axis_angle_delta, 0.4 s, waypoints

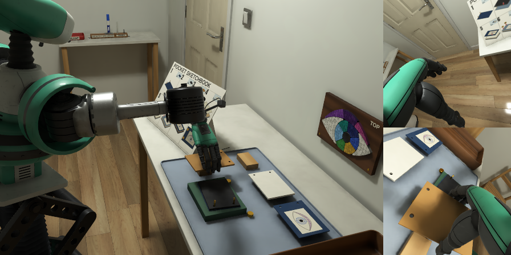R 515 -292 93, 2 -3 -100, -41 -91 2, 96, tips 4 -9 122, 23 105 122, 3 105 122, -15 104 118, -30 108 100. L 383 457 387, 0 0 -100, -100 0 0, 96, tips 15 12 123, 21 -106 124, 4 -106 125, -13 -107 122, -28 -104 102. Base. Camera -329 -978 771, 66 60 -45, 69 -72 3

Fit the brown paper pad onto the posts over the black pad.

right position: -2.4 -4.1 -0.1; rotation: 0.00 0.01 -1.00 49.3; gripper: 8.4; thumb: 0.0 0.9 0.2; index: 0.0 -0.3 0.1; middle: 0.0 -0.3 0.0; ring: 0.0 -0.4 0.1; little: 0.0 0.2 -0.1
left position: 0.0 0.0 0.0
base: 0.0 0.0 0.0
